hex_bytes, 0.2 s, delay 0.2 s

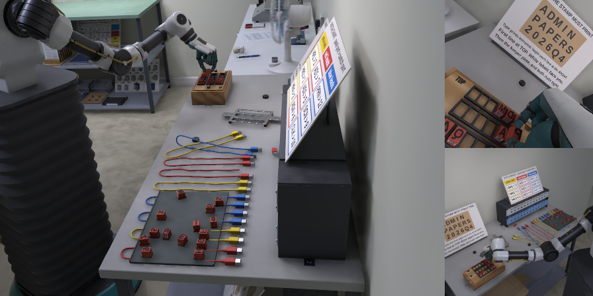R -97 608 1788, 0 100 0, 99 0 -13, 7, tips 15 32 124, 15 62 125, 6 45 63, -10 43 56, -22 42 51. Base. Camera 1570, -3 48 88, 100 7 0

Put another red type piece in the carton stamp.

7FA8027FE800800800FFF8008008008008008008008008008008008008008008008788487FB
